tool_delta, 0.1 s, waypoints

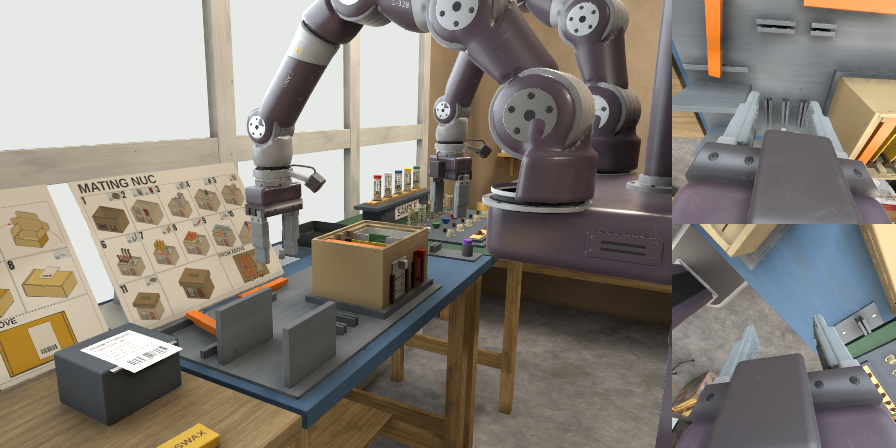R 257 224 1167, 0 100 0, -47 0 88, 70. L -109 247 902, 1 100 1, 64 -2 77, 60. Base. Camera 379, 0 21 98, 100 1 0

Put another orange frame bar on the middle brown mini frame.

R501500500500500499500 L525433520501501499500 B500500499
